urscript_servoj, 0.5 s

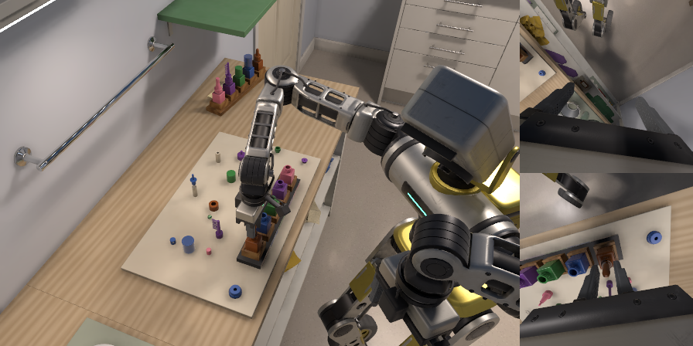R joints 101 56 -106 117 -88 82 -76, 391 -223 927, 0 -1 -100, 70 72 -1, 26. L joints -13 136 45 106 -40 97 -137, 329 234 1204, 0 0 -100, 0 100 0, 110. Torso joints 395. Base. Camera 640 445 1837, -26 -66 -70, -94 35 1
servoj([1.7622, 0.9745, -1.8456, 2.0379, -1.5288, 1.4256, -1.3237]) # right
rq_move(194) # right
servoj([-0.2206, 2.3736, 0.7807, 1.8517, -0.6936, 1.6851, -2.3891]) # left
rq_move(0) # left
set_torso([0.395])
set_base([0.000, 0.000, 0.0000])

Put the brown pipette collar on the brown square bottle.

servoj([1.8435, 1.0281, -1.7830, 2.0031, -1.4380, 1.5370, -1.3340]) # right
rq_move(150) # right
servoj([-0.2211, 2.3747, 0.7810, 1.8513, -0.6932, 1.6848, -2.3888]) # left
set_base([0.000, 0.000, 0.0001])
